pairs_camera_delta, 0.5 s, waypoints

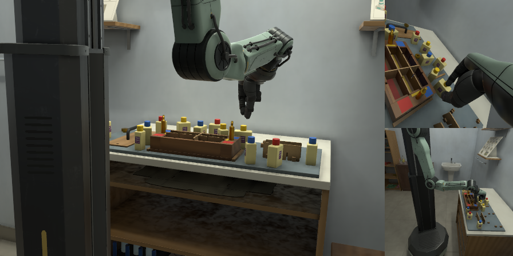R 170 -53 1209, -7 94 33, -18 -33 92, 6, tips 19 38 148, 21 75 150, 7 52 90, -13 48 80. Base. Camera 327, 3 -98 -19

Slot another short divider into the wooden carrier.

position x=+97 y=+27 z=-4 rotation rx=-2.1 ry=+32.3 rz=+5.6 grip=+1 thumb thumb_x=+0 thumb_y=+0 thumb_z=+0 index index_x=+0 index_y=+0 index_z=+0 middle middle_x=+0 middle_y=+0 middle_z=+0 ring ring_x=+0 ring_y=+0 ring_z=+0 | base forward=+0 left=+0 turn_left=+0.0
